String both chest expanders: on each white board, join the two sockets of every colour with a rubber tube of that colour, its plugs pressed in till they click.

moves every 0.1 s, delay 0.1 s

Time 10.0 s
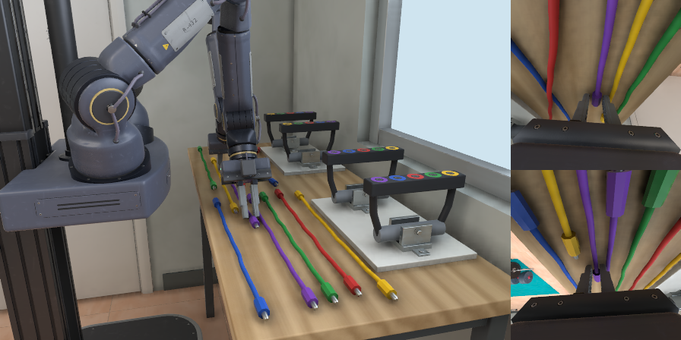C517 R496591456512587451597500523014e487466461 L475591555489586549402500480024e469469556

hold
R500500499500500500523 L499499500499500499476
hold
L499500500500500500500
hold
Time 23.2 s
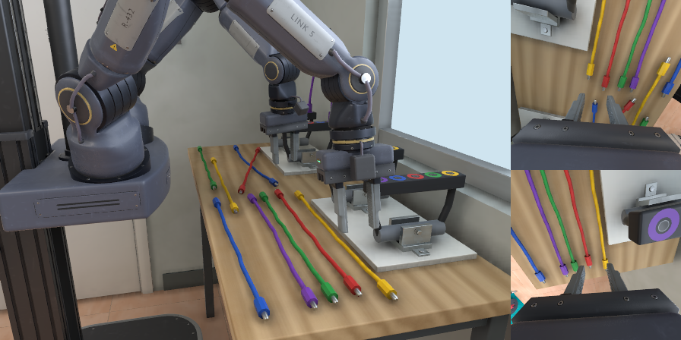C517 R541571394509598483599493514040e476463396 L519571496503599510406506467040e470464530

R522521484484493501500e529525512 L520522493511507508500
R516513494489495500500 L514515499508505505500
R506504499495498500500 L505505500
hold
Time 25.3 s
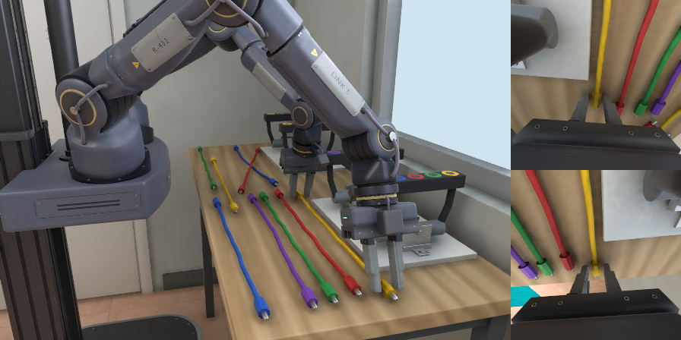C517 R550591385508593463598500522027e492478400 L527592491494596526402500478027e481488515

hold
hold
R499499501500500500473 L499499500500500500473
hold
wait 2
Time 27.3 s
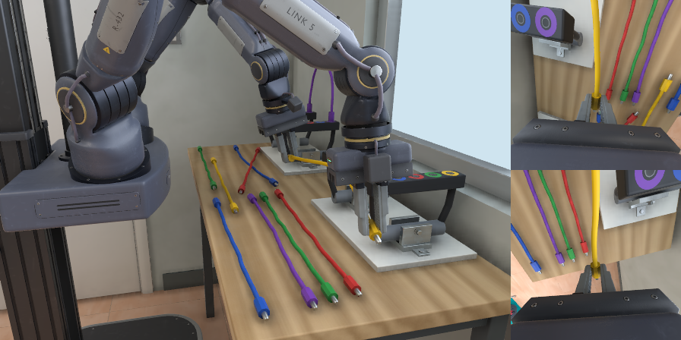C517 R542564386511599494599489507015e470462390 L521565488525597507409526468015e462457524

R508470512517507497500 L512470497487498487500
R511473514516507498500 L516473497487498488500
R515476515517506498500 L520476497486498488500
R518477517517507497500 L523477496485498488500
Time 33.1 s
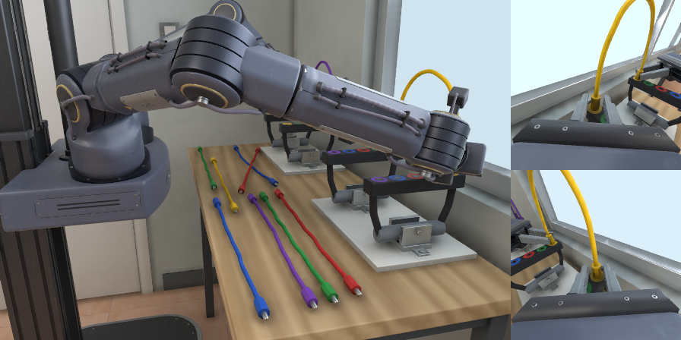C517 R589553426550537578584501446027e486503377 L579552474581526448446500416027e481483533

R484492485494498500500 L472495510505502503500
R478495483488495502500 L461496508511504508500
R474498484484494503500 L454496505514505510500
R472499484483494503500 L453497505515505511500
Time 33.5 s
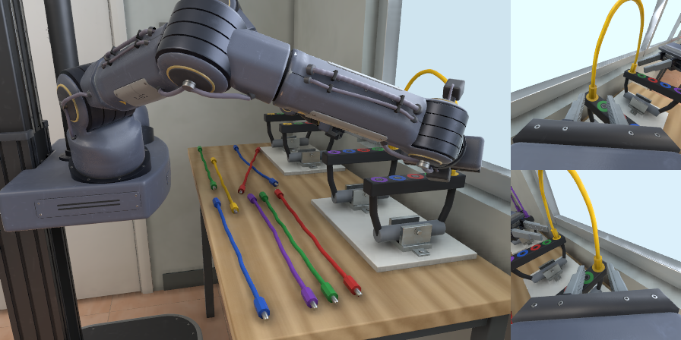C517 R584550420547544576586497449040e482497375 L569550477579534448444503417040e476473536

R471501485483495503500 L456498504515506511500
R471502485483494503500 L456498503515506511500
R470504485483494503500 L457498502515506511500
R469505485484494503500 L459499501515505511500
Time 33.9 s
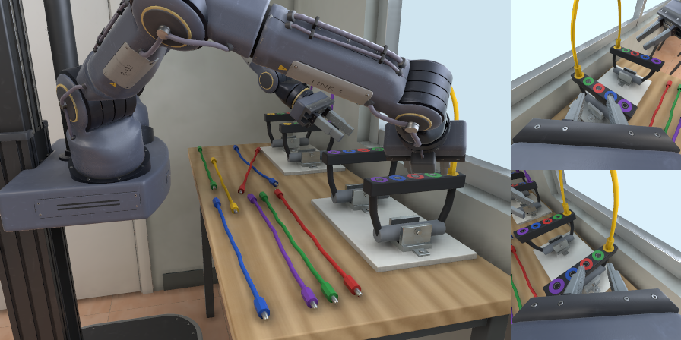C517 R572551413539564566590489458040e476484376 L550549479567556452436511424040e465459536

R469505486484495503500 L461499501515505510500
R469506487483494503500 L461500500516506510500
R469507488483494503500 L464501501515506511500
R469508488483494503500 L466501500515505511500
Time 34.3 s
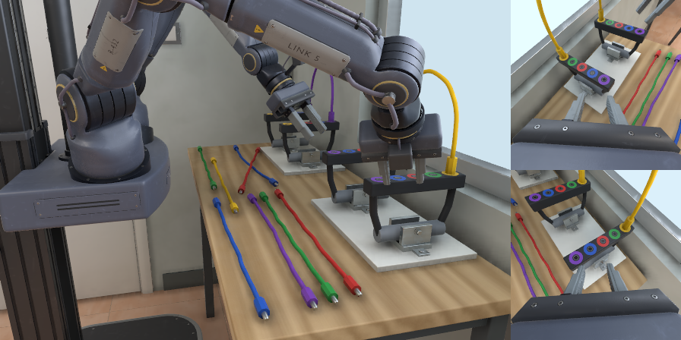C517 R559554407531580552594484469040e470473379 L534549479554575462429518432040e456451535

R470509488483494503500 L468502500515505511500
R470510488483494503500 L468503499515505511500
R471511489483494503500 L471505500515505511500
R473511490483495503500 L474507499514505510500
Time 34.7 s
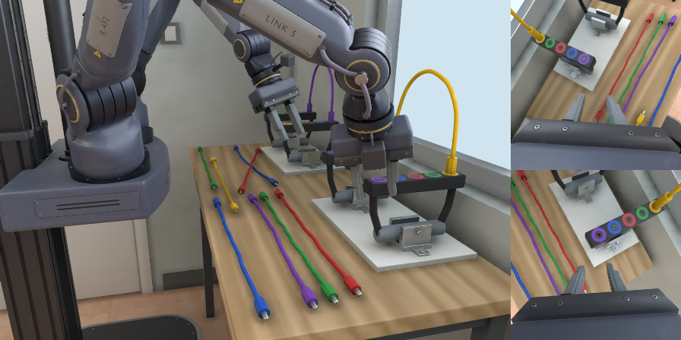C517 R546558402523592532597482481040e465463384 L520550479539589477421520442040e452448534

R475511491483495503500 L477509500514505510500
R475511491483494503500 L478509500515506511500
R477512491484494503500 L481511500515506511500
R478513492483494503500 L483514500515505510500
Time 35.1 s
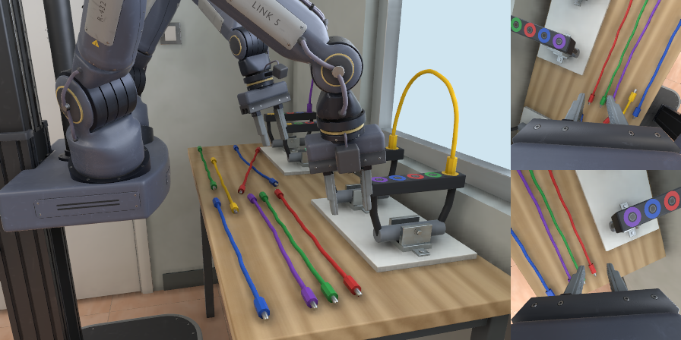C517 R536563397517598510598483494040e464457390 L510554479523597495414518453040e453449528

R481513493483495503500 L486516501515505510500
R484514494483495503500 L488517502515505511500
R487514494483494503500 L492520502514505511500
R489514495483494503500 L495523503514505510500
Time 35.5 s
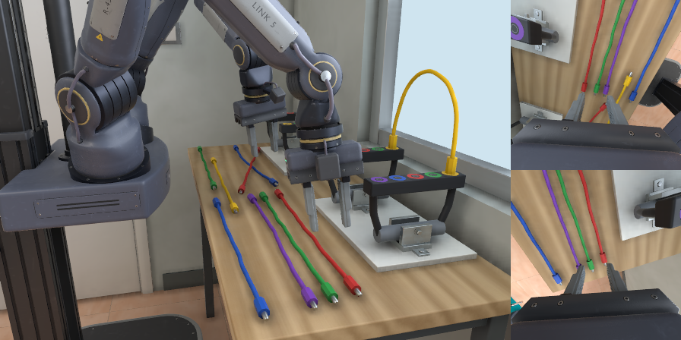C517 R528569394513598487599488506040e466455397 L504560479508598516408513464040e459455518

R492514495483495503500 L498525504515505510500
R494514496483495503500 L501527504515506510500
R498513497484494502500 L504529505514505509500
R501512498485494502500 L506530506513505509500
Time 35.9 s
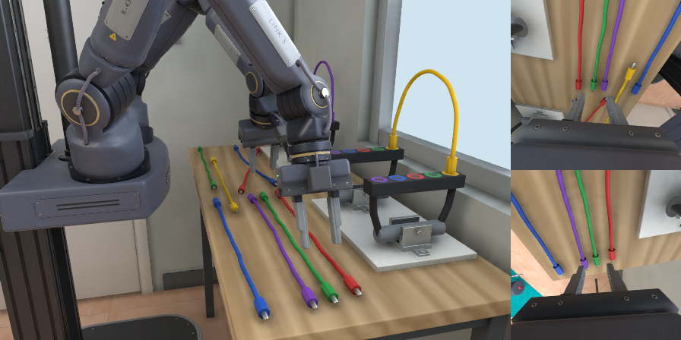C517 R524576392510593464599495516040e475456404 L503571480495593537404505473040e467468506

R501508499490497501500 L504520505508503506500
R501503500495499501500 L501509502
hold
L499499500
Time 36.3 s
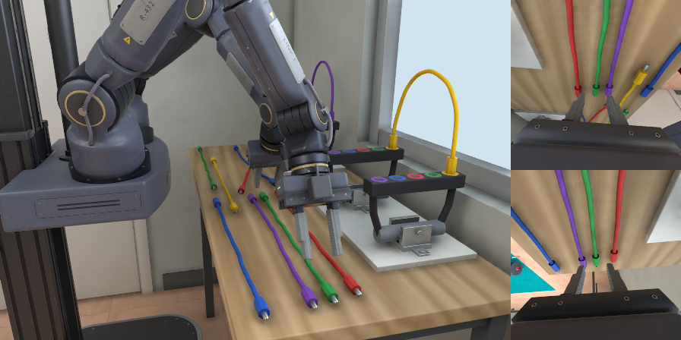C517 R525580391510587451598500522040e482460410 L505580482489587549402500478040e472480499

hold
L499499501500500500500
R500503496500500499486 L499503505501500500484
R503514486 L497513516
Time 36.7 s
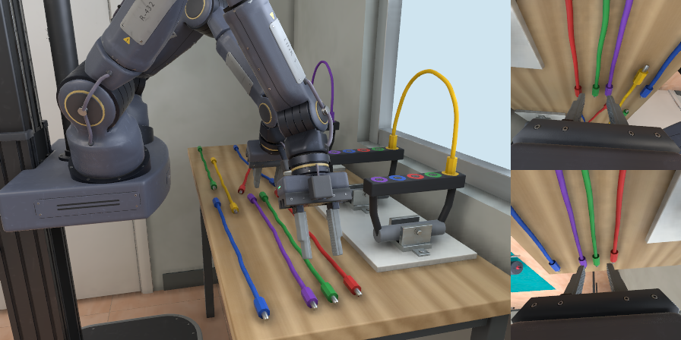C517 R525580391510587451598501522040e482460410 L505580482489587549402500478040e472480499

R504522480500500499500 L496522522500501500500
R503524484 L496524518
R502520491 L497520511
R500513496 L498513505
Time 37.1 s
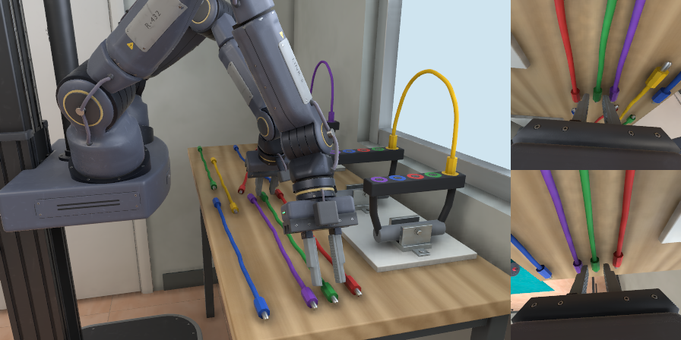C517 R527589384511587452598500522026e487466408 L504589489489586549402500479024e474482501

R499506499 L499507502
hold
hold
R499499501500500500474 L499500501500500500476
hold
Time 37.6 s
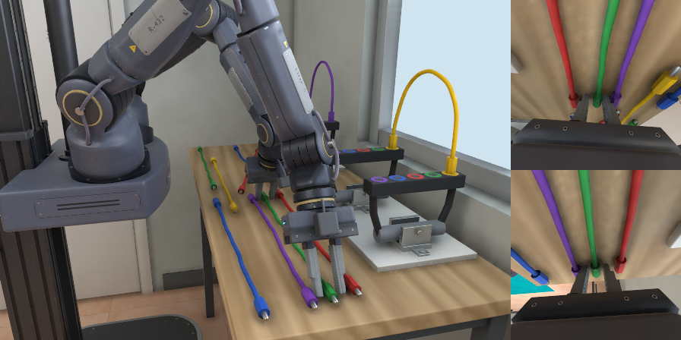C517 R527592383511587451598500522026e489469409 L504592490489586549402500479024e475484501

hold
L498500500
hold
hold
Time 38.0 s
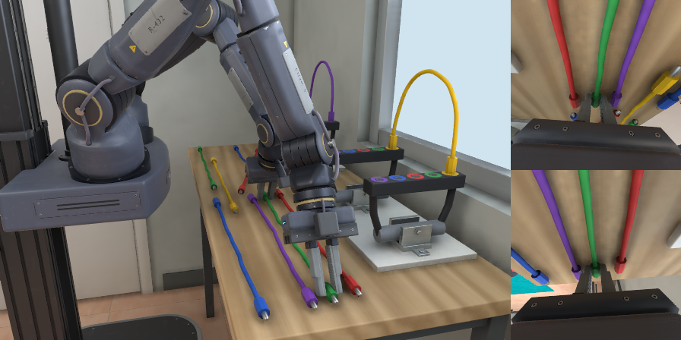C517 R527592383511587452598500522015e489469408 L504592490489586549402500479015e475484501

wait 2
R499491501 L498492501
R499483501501500500500 L498483501499499499500
R499476501507503499500 L500475500494497495500
R500471501514506497500 L501471499488494492500
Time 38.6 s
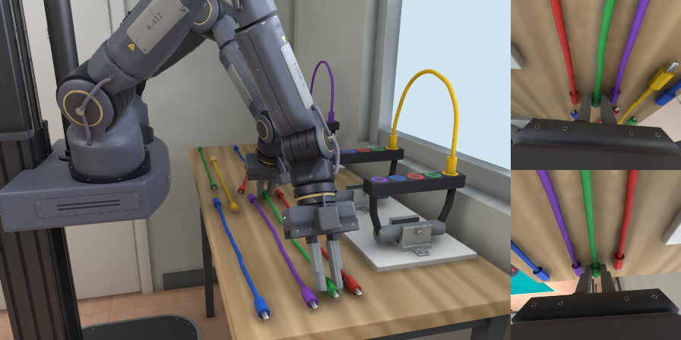C517 R527589384511587452598499522015e487466408 L504589490489587549402500478015e474481502

R502470503518507497500 L503470499485493490500
R505471505518506497500 L506471499485493490500
R508472506518506497500 L509471499485493489500
R510472507518507497500 L511472499485493489500
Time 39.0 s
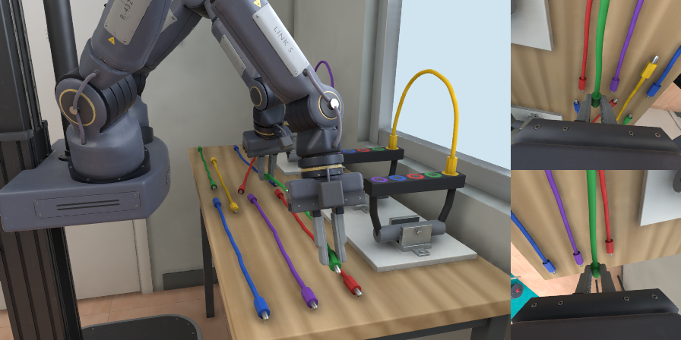C517 R528577384511595472599492512015e474459399 L506576489498595530405508469015e468466513

R512473509518507497500 L514474498485493490500
R514474511519507496500 L517474498485493490500
R516476512519507496500 L520475498485493489500
R518476512518507497500 L522476497485493489500
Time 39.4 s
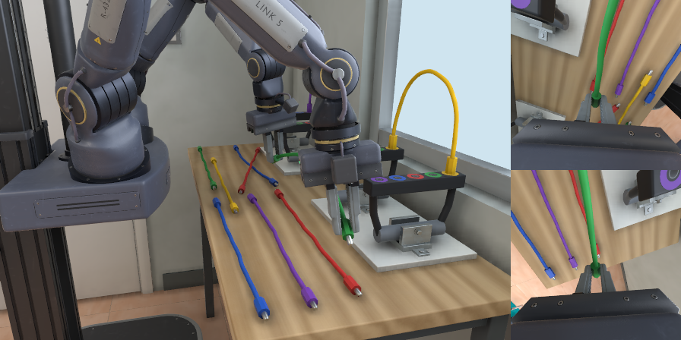C517 R534565388515599497599485498015e465457392 L512565488511599509411514457015e462457525

R521477514518507497500 L524478497485493489500
R524478516519507497500 L527478497485493489500
R524481516518507497500 L529479497485494489500
R526481517518507497500 L532480496485493489500
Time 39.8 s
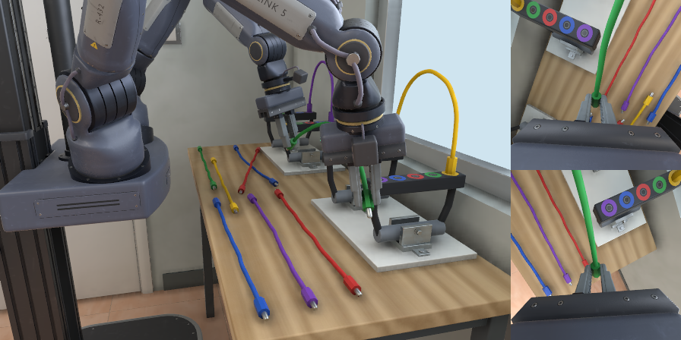C517 R543556393520596521597483484015e464460387 L523556487527596490419517444015e458453533

R528482519518507497500 L533482495485493490500
R529483520518507497500 L534483494485493490500
R531484522518507496500 L537485494485493489500
R531486523518507496500 L538486493485493489500
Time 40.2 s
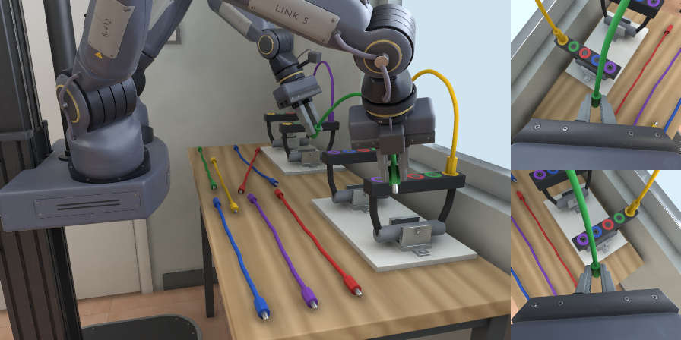C517 R555549401527586543594486469015e468466383 L537548484542587473427514433015e459454539

R531488525518507496500 L539487491485493489500
R531489526518507497500e515525493 L538489490485493489500
R529491528518507497500e515526494 L538491488485493489500
R527493529518507497500e514525495 L537494486485493489500
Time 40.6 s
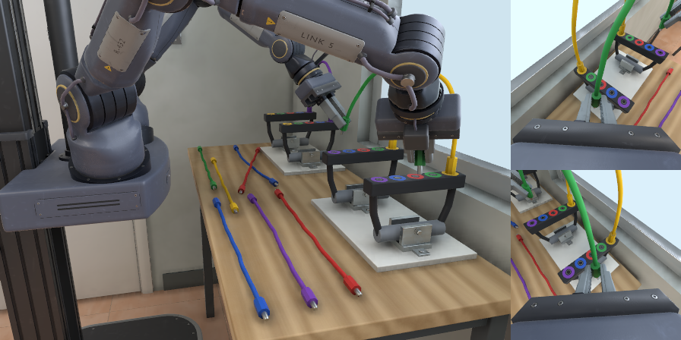C517 R567544409535573558590490458015e474475380 L552544481556574462436510424015e464459540

R523496530517507496500 L533496484486494489500
R518498529515506497500 L528498483487494490500
R509499518509504498500 L516499489492496494500
R502498507
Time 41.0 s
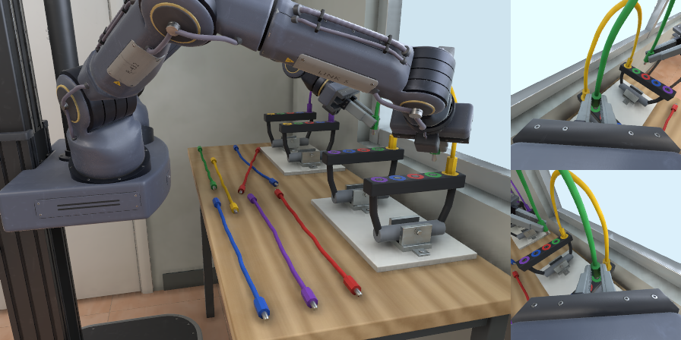C517 R580542423546552572585499447015e479485378 L569542473571553454445501416015e472467536

L498498501500500499500
R498498501500500500500
hold
R499500501 L499501500
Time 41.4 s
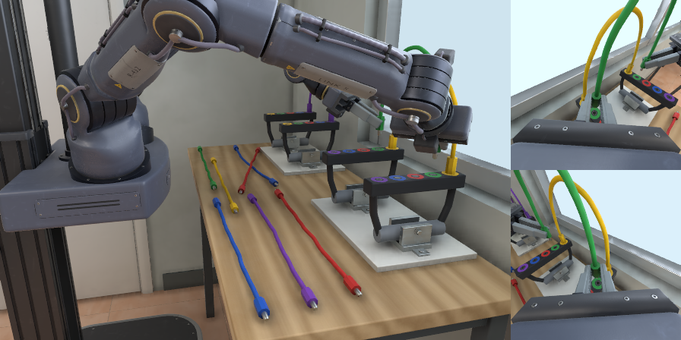C517 R581542424547550573584500446015e479486378 L570542472573550454446500416015e472468534

R499507501 L499508500500500501500
R499514501 L498516500
R499516500500500501500 L498517500500500501500
R499513500 L498514500
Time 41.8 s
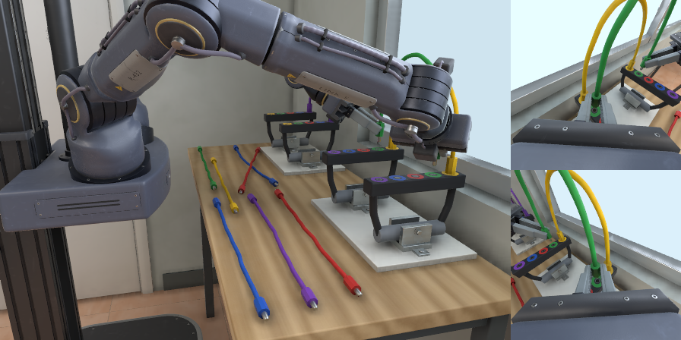C517 R581545424547550573584500446015e480488377 L570545472573551454446500416015e474470534

R498511501499500500500 L499511501
R498512501499500500500 L499513501500500501500
R498517501499500501500 L499517501500500502500
R499523500498500502500 L498525501501500504500
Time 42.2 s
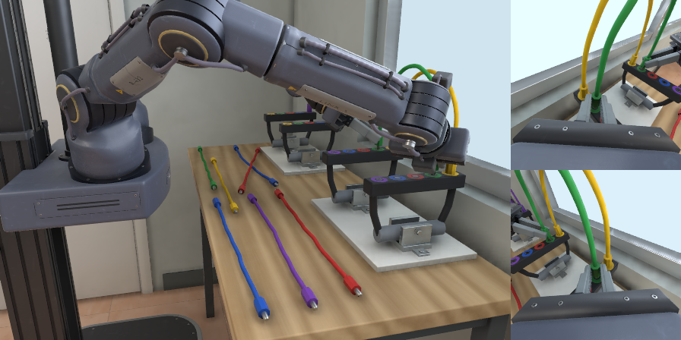C517 R581551424547550572584500446015e481490377 L570551472572551454447499415015e475472533

R499526500 L498528501501500505500
R499528500497500503500 L498531501502501506500
R499526500 L498531500
R499524500 L498526500
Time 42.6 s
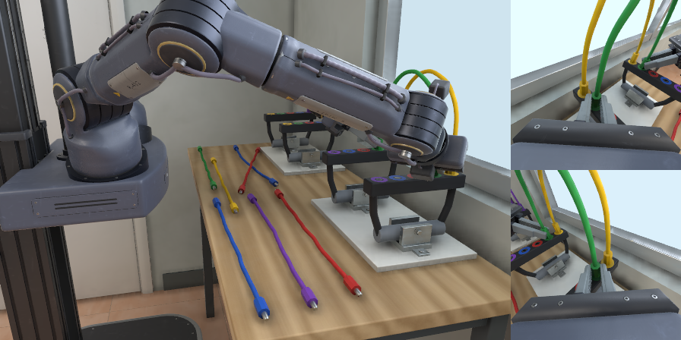C517 R581553424548549573584499445015e482494376 L570553472573550453446499416015e478475534

R499515501497499504500 L498517500503500505500
R499506501498499503500 L498508500502500503500
R499501501 L498502500
R499496501499500502500 L498498500502500502500
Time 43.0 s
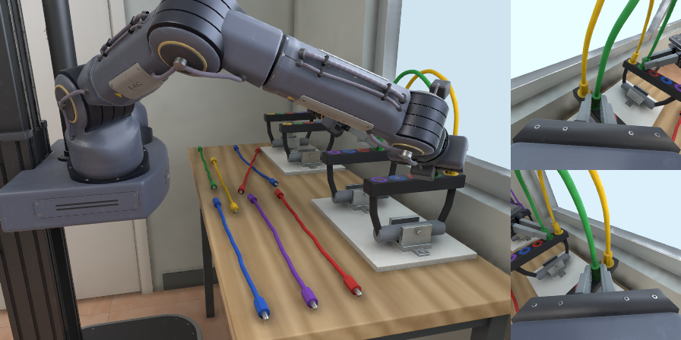C517 R581553424547549573584500445015e481493376 L570553472573550453446499416015e477475533

R499496501499500501500 L498497500
hold
hold
R499496501500500500512 L498497501500500500512
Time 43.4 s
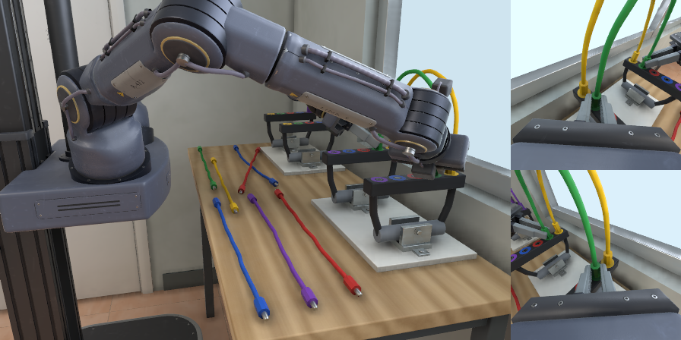C517 R581553424546551573584501446015e481492377 L570553472572552454446499416015e476474533

hold
hold
R499496501500500499500
L498500501
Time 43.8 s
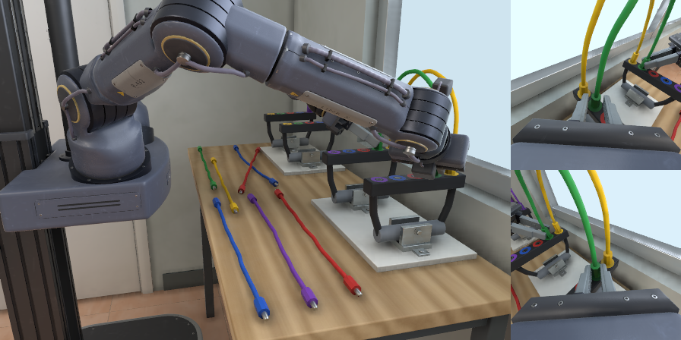C517 R581553424546551573584501446018e481492377 L570552472572551454446499416027e476473533

hold
R496499496 L496499503
R492494491 L490494507
R486490486496499501513 L485492509503502502513
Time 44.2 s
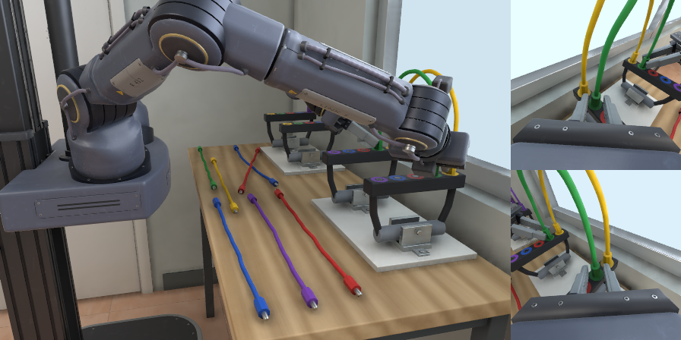C517 R580552423547551573584500446027e481491376 L569552473572552454446499416027e476473533

R479491484489496502500 L485495508509504506500
R474496483484493503500 L485500506513506509500
R472499483482492503500 L483502505515507510500
R473500484482493503500 L481504506515507510500
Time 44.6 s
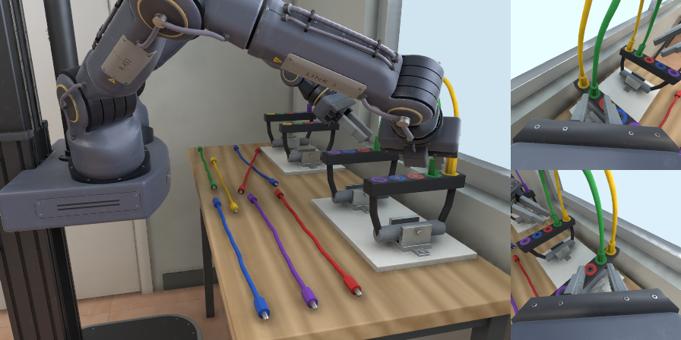C517 R571549416540564566588494452040e476482377 L563551476564564458441506420033e472468536

R473501486483493503500 L478506505514507511500
R472504486483493503500 L476508506514507511500e499499500
R472506486482493503500 L475510506515507510500e499499497
R473507488482493503500 L474511505515507510500e499499493
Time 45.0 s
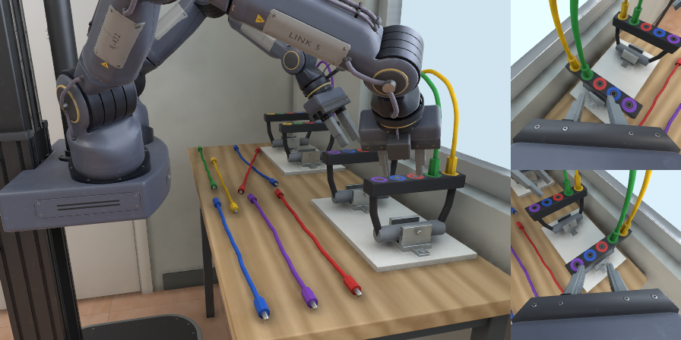C517 R560551409531580551592488464040e471471381 L554554478548581468431512429040e470466536

R474509489482493503500 L472512505514507510500e499499490
R475511489482493503500 L471513505514507510500
R476511490482493503500 L472514506515507511500
R477512491482493503500 L472514505515507511500
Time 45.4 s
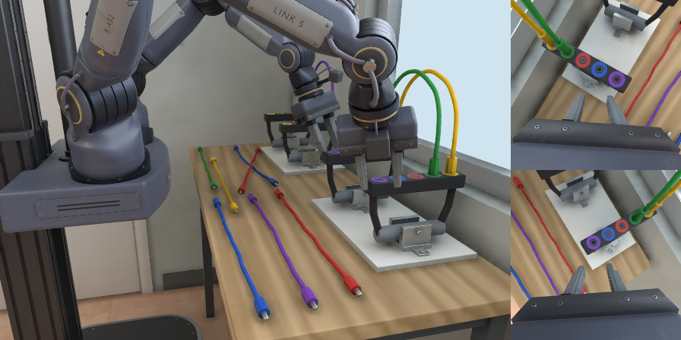C517 R549555404523592531596484477040e467463386 L542559480533593482422516439040e469465532

R479514491482493503500 L472515505514507510500
R480515492482493503500 L472515505514507510500
R481515493482493503500 L473516506515507510500
R484515493483493503500 L475515506515507510500
